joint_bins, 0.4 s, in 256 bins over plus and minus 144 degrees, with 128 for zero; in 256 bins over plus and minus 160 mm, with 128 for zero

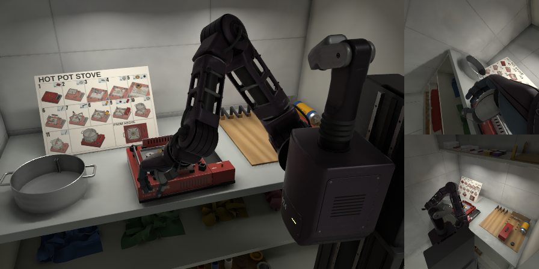R joints 148 12 -130 124 96 -74 131, 431 -72 166, 8 -7 -99, 77 -62 11, 15, tips 12 25 105, 20 53 105, 5 53 105, -8 33 55, -18 33 50. Torso joints 540. Base. Camera 407 556 643, -13 -87 -47, -99 14 1

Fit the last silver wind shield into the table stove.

130 129 129 126 131 127 124 49 128 128 128 128 128 128 128 128 128 128 128 128 128 128 128 127 128 128 128
